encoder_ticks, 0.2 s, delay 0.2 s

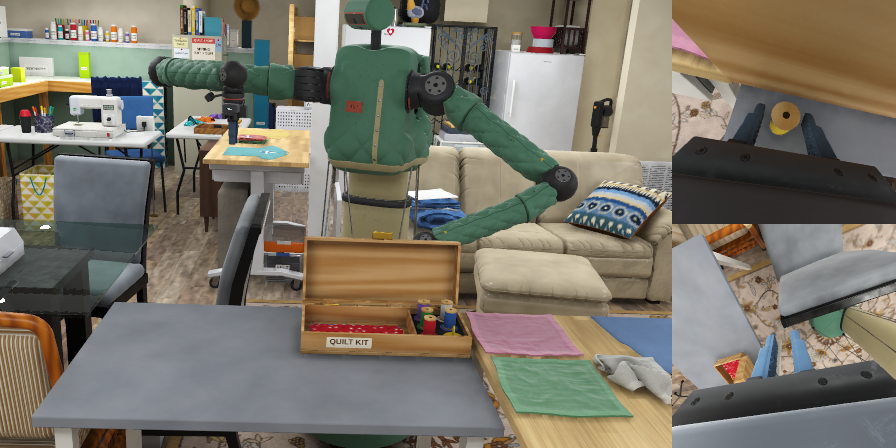R joints 98 73 -91 132 -84 93 -42, 556 -337 473, 0 0 -100, -98 -21 0, 20. L joints 32 60 -76 117 -3 -69 98, 635 352 37, 69 23 -69, 32 -95 0, 52. Torso joints 873. Base. Camera 2553 593 836, -92 -26 -28, -29 96 5
3162,2877,1011,3555,1087,3106,1567,20,2409,2732,1183,3374,2013,1267,3159,52,873,0,0,2048

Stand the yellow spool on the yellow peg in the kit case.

3162,2877,1011,3555,1087,3106,1567,20,2409,2732,1183,3374,2014,1266,3158,48,873,0,0,2048
